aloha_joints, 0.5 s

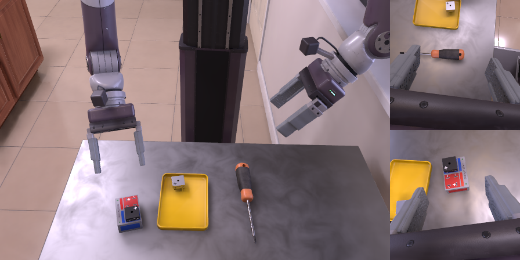R joints 7 41 74 54 -31 -37 -173, 526 -176 104, 68 23 -69, 32 -95 0, 82. L joints 17 55 8 104 68 44 9, 450 156 205, 9 -64 -76, -99 -2 -10, 94. Torso joints 938. Camera 1011 16 660, -74 -5 -67, -8 100 1
[0.292, 0.966, 0.138, 1.811, 1.186, 0.769, 0.160, 1.00, 0.123, 0.721, 1.297, 0.948, -0.543, -0.651, -3.018, 0.87, 0.938]

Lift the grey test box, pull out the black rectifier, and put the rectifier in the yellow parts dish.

[0.293, 0.966, 0.138, 1.811, 1.186, 0.769, 0.160, 1.00, 0.084, 1.022, 1.171, 0.737, -0.513, -0.614, -2.998, 0.87, 0.938]
